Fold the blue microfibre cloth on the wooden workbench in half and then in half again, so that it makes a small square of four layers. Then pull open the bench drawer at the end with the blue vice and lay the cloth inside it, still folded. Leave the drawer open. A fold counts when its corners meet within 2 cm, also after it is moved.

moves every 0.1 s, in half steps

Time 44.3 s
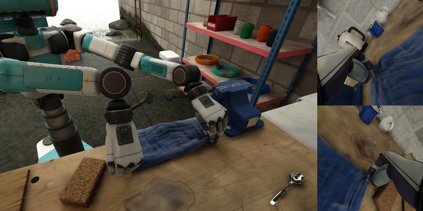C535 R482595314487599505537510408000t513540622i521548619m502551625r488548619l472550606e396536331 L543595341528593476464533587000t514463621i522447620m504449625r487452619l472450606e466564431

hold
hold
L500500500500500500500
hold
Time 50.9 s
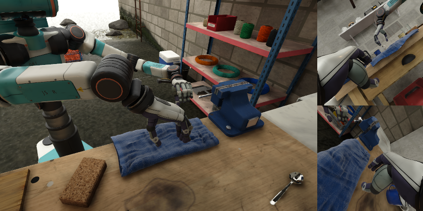C535 R508581328514597483592493538049t515516622i521580623m504579623r487579620l473581607e400545332 L524602399512564424488577563056t515488622i521417623m504417623r488417620l472415606e460597503

L478496459506464500500
L489496444503474500500
L501496431503482500500
L512496427503486500500
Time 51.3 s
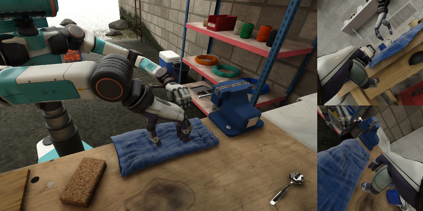C535 R508581328514597483592493538049t515516622i521580623m504579623r487579620l473581607e400545332 L523602386526566429476575562056t515488622i521417623m504417623r488417620l472415606e463591505

L521496432503488500500
L520496442501490501500
L517496454500492500500
L515498465501496499500
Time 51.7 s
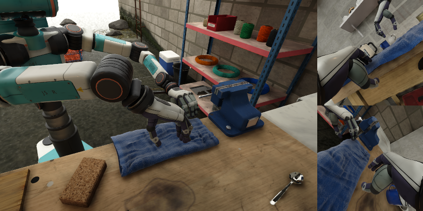C535 R508581327514597483592493538049t515516622i521580623m504579623r487579620l473581607e400545332 L528601374530567432472575560056t515488622i521417623m504417623r488417620l472415606e472578495

L512500468
L512500468
L511500470
L511498473
